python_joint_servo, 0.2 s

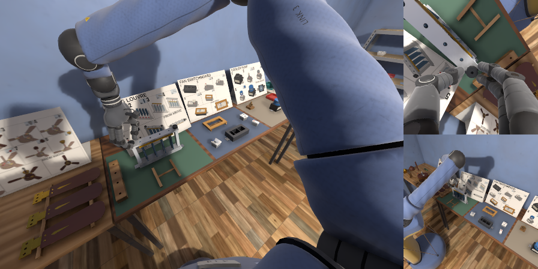R joints 124 2 -109 104 -64 28 39, 629 188 176, 0 0 -100, -90 44 0, 27, tips 0 -26 176, 15 24 178, -15 24 178. Torso joints 565. Base. Camera 138 -21 589, 73 -17 -66, -23 -97 0
arm.servo_j([2.156, 0.037, -1.911, 1.815, -1.120, 0.493, 0.679])
arm.gripper.move(0.027)
arm.move_thumb(0.000, -0.026, 0.176)
arm.move_index(0.015, 0.024, 0.178)
arm.move_middle(-0.015, 0.024, 0.178)
torso.move(0.565)
base.move(0.000, 0.000, 0.000)

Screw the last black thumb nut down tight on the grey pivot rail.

arm.servo_j([2.197, 0.021, -1.961, 1.818, -1.053, 0.519, 0.263])
arm.gripper.move(0.028)
